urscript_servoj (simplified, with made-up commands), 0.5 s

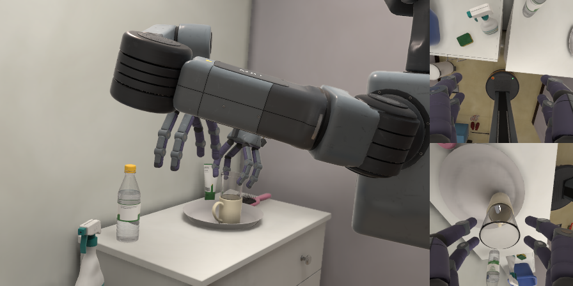R joints 78 73 -81 78 -76 80 22, 649 -413 160, 10 29 -95, -95 33 0, 95, tips 22 -57 176, 22 57 176, -22 57 176, -22 -57 176. L joints 104 37 -90 97 -77 97 -29, 534 33 305, 0 0 -100, 0 -100 0, 151, tips 22 88 176, 22 -88 176, -22 -88 176, -22 88 176. Torso joints 778. Camera -120 1051 544, 49 -85 -16, -86 -51 6
right: servoj([1.3616, 1.2702, -1.4087, 1.3623, -1.3312, 1.3955, 0.3881])
right: rq_move(96)
right: set_thumb([0.022, -0.057, 0.176])
right: set_index([0.022, 0.057, 0.176])
right: set_middle([-0.022, 0.057, 0.176])
right: set_ring([-0.022, -0.057, 0.176])
left: servoj([1.8236, 0.6383, -1.5774, 1.6911, -1.3508, 1.6884, -0.5042])
left: rq_move(0)
left: set_thumb([0.022, 0.088, 0.176])
left: set_index([0.022, -0.088, 0.176])
left: set_middle([-0.022, -0.088, 0.176])
left: set_ring([-0.022, 0.088, 0.176])
set_torso([0.778])

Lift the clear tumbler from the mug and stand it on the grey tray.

right: servoj([1.3611, 1.2708, -1.4089, 1.3631, -1.3309, 1.3945, 0.3877])
right: rq_move(112)
right: set_thumb([0.022, -0.051, 0.176])
right: set_index([0.022, 0.053, 0.176])
right: set_middle([-0.022, 0.051, 0.177])
right: set_ring([-0.022, -0.052, 0.176])
